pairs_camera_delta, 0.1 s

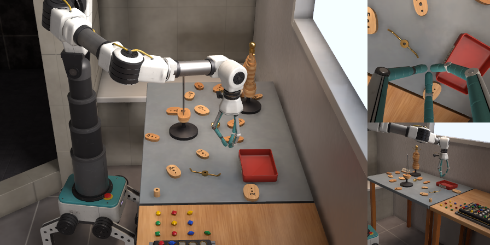R 167 78 1991, 0 84 54, 100 1 -1, 6, tips 0 -10 199, 9 5 199, -8 4 199. Base. Camera 1285, 0 -84 -54

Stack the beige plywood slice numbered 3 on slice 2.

position x=+9 y=-13 z=-23 rotation rx=-0.7 ry=+2.1 rz=-0.1 grip=-6 thumb thumb_x=+0 thumb_y=+6 thumb_z=-2 index index_x=-7 index_y=-4 index_z=-3 middle middle_x=+8 middle_y=-4 middle_z=-3
